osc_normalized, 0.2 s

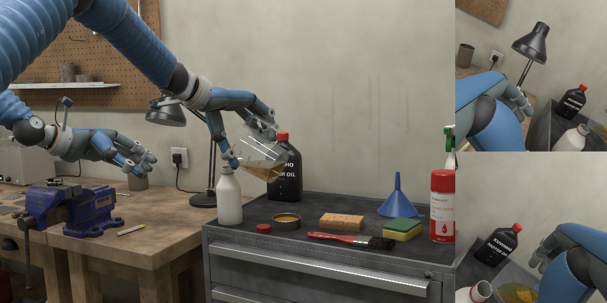R 988 -154 228, 30 -27 -92, 93 -14 35, 105, tips 26 7 198, 37 138 200, 7 138 200, -22 133 194. L 831 103 192, 39 -73 -56, -88 -47 0, 100, tips 26 -12 198, 37 -138 200, 7 -138 200, -22 -139 194. Camera -217 -908 490, 81 55 -19, 55 -83 -6

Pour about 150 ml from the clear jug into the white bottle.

[0.002, 0.007, 0.009, -0.038, -0.003, 0.009, -0.18, 0.000, 0.000, 0.000, 0.000, 0.000, 0.000, 0.000, 0.000, 0.000, 0.000, 0.000, 0.000, 0.000, 0.000, 0.000, 0.000, 0.000, 0.000, -0.30, 0.000, 0.000, 0.000, 0.000, 0.000, 0.000, 0.000, 0.000, 0.000, 0.000, 0.000, 0.000]
